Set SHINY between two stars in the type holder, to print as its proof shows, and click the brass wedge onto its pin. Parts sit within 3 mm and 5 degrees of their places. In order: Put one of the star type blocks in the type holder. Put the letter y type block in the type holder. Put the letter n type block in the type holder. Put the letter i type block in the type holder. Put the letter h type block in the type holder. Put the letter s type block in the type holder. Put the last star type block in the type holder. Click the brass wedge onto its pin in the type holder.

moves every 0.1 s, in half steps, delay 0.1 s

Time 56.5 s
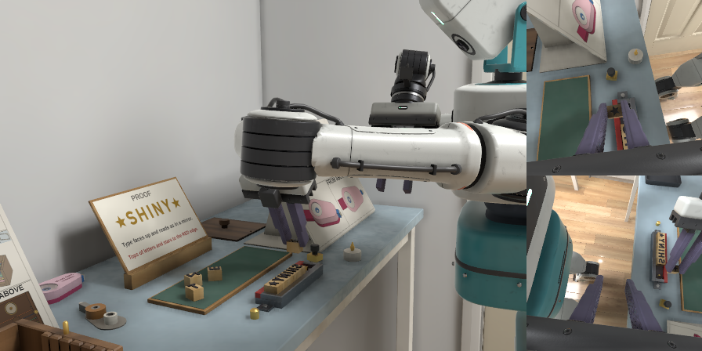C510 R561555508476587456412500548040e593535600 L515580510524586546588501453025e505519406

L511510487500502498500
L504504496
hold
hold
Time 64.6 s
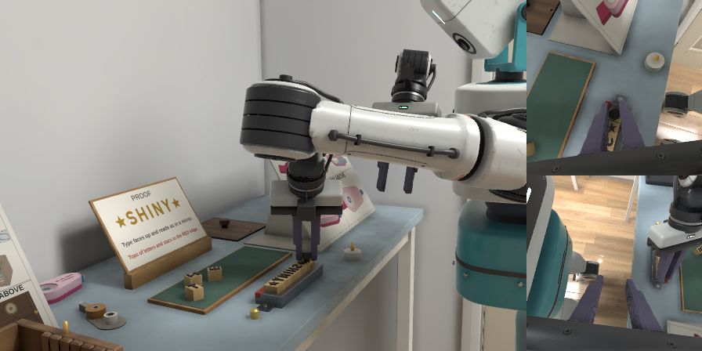C510 R561555507476587456412500548040e592535600 L520588513503589546600501493018e505513410

hold
L500516502
L500508500
L500502500
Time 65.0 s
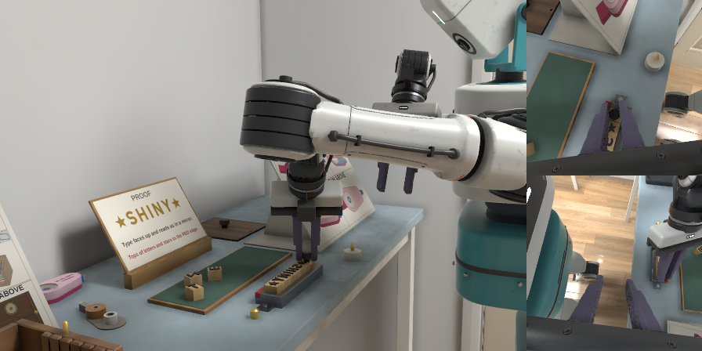C510 R561555507476587456412500548040e593535600 L520589513503589546600500493018e505513410

L500498498
L500494498
hold
L500492498
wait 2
L500500500
hold
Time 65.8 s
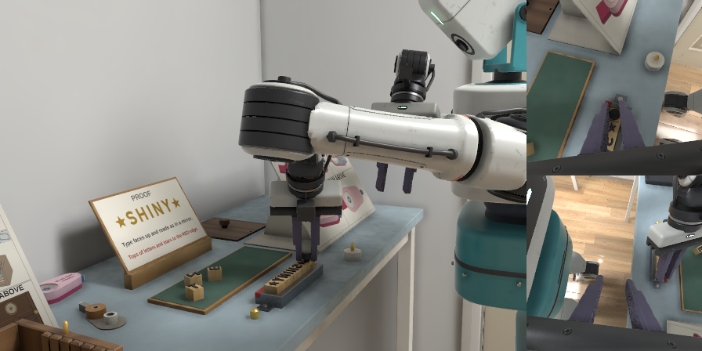C510 R561555508476587456412500548040e592535600 L520589513503589545600500493018e505513410

hold
hold
L500500498500500500510
hold
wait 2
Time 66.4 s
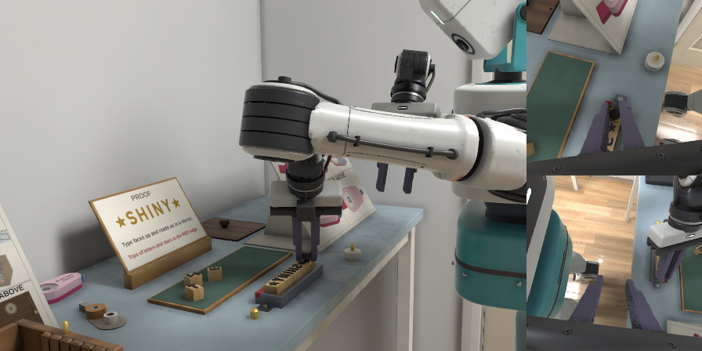C510 R561555508476587456412500548040e592535600 L520589513503589545600500493018e505513410

hold
hold
L500492500
L500472500
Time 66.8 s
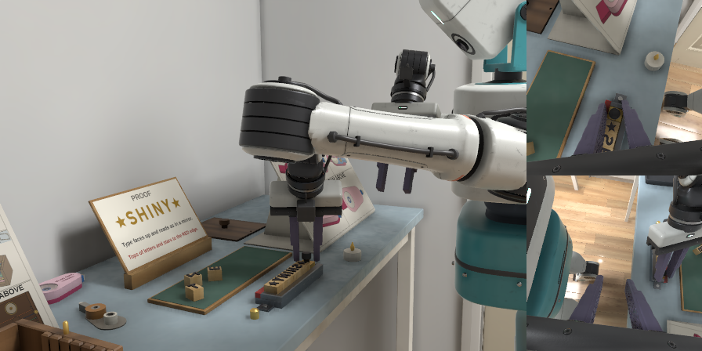C510 R561555508476587456412500548040e592535600 L520588513503589545600500493028e505513410

L500450496
L501426490
L499412478
L498410462
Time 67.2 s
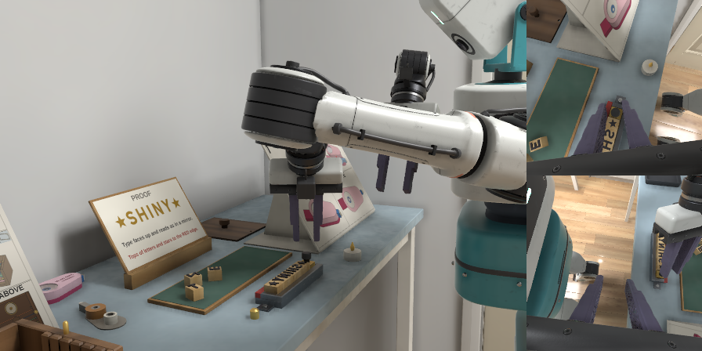C510 R561555508476587456412500548040e592535600 L520575511503589546600500493028e506509408

L499422454e523470451
L500444462
L499466476
L499484488
